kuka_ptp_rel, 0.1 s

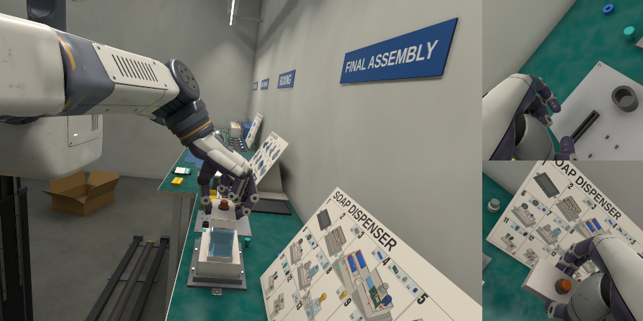R joints 103 64 -97 135 -118 78 -106, 463 -211 248, 0 0 -100, 100 1 0, 36, tips 16 21 124, 24 72 125, 7 72 125, -10 43 56, -22 41 51. L joints 57 69 -77 117 50 -52 40, 502 275 76, -4 2 -100, -96 29 5, 20, tips 17 -22 107, 17 -71 108, 7 -44 74, -10 -40 66, -21 -39 59. Torso joints 689. Base. Camera 441 -680 447, 9 97 -22, 99 -6 12

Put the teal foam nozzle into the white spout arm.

R: GRIP(21.4)
L: PTP_REL {A1 0.61, A2 -2.61, A3 -0.14, A4 -1.27, A5 1.32, A6 0.26, A7 -3.38}
L: GRIP(20.7)
